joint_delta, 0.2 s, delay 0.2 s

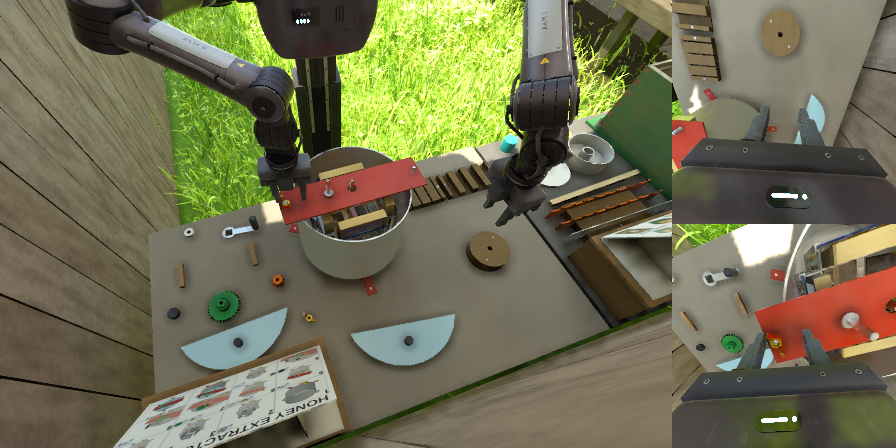R joints 104 33 -115 106 -70 6 -15, 454 -130 288, 0 0 -100, 5 100 0, 52. L joints 108 33 -129 65 -70 25 41, 603 314 325, 0 0 -100, 99 16 0, 39. Torso joints 813. Base. Camera 957 -88 945, -52 7 -85, 16 99 -1

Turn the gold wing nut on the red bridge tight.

R486442518472495508514500 L498498499496500502499500 B500500500
